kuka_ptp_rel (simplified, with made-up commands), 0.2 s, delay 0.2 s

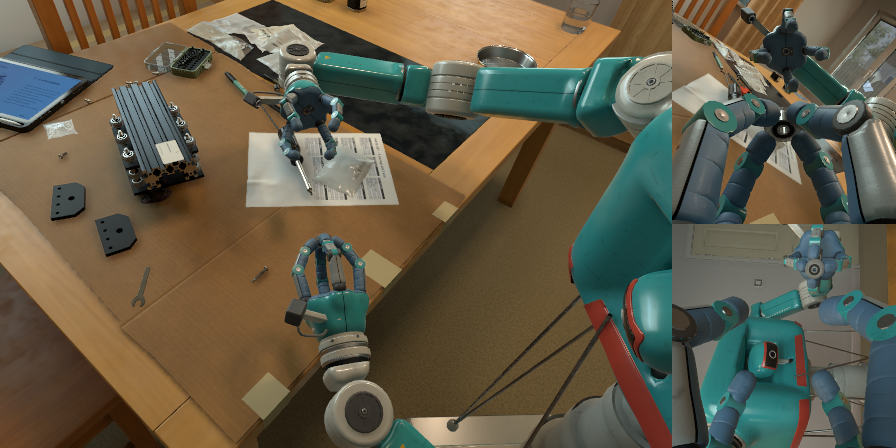R joints 42 52 -16 51 -36 107 -47, 489 -356 172, -13 99 0, -66 -8 -75, 60, tips 0 -37 123, 36 0 123, 0 37 123, -37 0 123. L joints 38 -5 -30 72 -70 37 -92, 477 -177 133, 16 -96 22, -12 20 97, 15, tips 0 12 122, 13 0 122, 0 -17 122, -16 0 123. Torso joints 366. Camera 510 206 602, -8 -67 -74, -100 5 7

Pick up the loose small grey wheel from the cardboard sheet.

R: GRIP(60.5)
L: PTP_REL {A1 -0.44, A2 0.06, A3 0.18, A4 0.12, A5 0.25, A6 0.28, A7 -0.45}
L: GRIP(0.5)
L: SET_index({index_x 0.1, index_y 0.0, index_z 0.9})
